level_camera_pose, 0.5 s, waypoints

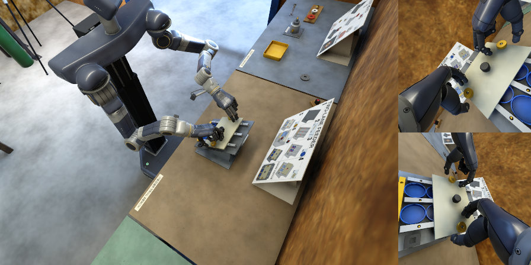R -13 862 488, 42 86 -27, 87 -30 40, 55, tips 24 8 125, 23 77 125, 7 77 125, -10 40 66, -21 39 59. L 75 861 622, 42 87 -27, -44 45 78, 48, tips 2 -15 123, 24 -78 125, 6 -77 125, -10 -40 66, -21 -39 60. Base. Camera 1008, -8 84 53, 100 10 0
R497715372542586473587470540055t500500500i500500500m500500500r500500500l500500500 L519715406542587473456545578048t500500500i500500500m500500500r500500500l500500500 B500500500

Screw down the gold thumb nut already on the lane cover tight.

R497716371542587473587470540047t491508500 L519715405542587473456545578047t512499501
